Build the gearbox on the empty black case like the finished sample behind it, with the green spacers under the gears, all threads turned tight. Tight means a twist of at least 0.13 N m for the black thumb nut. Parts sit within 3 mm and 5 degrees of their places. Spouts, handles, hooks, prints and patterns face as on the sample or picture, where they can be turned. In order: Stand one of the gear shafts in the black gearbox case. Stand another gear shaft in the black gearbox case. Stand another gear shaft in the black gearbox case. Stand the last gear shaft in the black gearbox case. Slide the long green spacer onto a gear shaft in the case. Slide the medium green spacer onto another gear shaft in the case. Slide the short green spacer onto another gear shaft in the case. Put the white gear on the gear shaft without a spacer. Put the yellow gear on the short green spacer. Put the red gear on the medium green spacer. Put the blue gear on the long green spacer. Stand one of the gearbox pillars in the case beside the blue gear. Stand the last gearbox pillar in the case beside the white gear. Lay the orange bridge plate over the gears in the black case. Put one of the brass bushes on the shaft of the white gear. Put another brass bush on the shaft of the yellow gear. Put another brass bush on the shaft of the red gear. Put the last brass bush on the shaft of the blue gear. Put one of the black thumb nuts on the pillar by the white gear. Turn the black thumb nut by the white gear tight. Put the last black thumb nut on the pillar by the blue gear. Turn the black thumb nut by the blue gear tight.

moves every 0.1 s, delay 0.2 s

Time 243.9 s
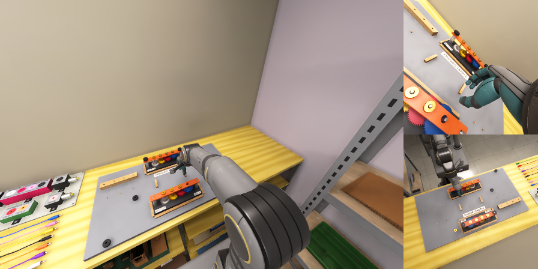C533 R477625370500600499457501590028t512520605i520560606m506560606e519552280

R502500567
R502500566
R502500561e498526551
R502501555
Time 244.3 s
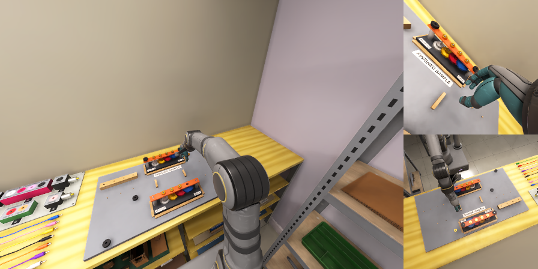C533 R478625390500600499457501590028t512520605i520560606m506560606e517558300

R501507545
R500515536
R500526528
R501532523
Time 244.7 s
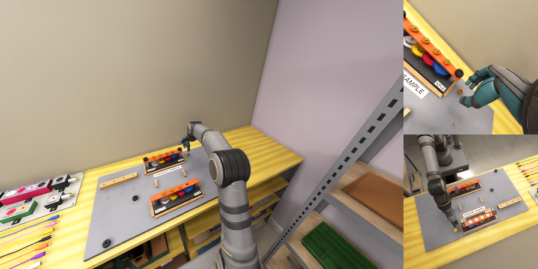C533 R479628410500600499457501590028t512520605i520560606m506560606e516567314

R501532518
R501527513
R500517508
hold
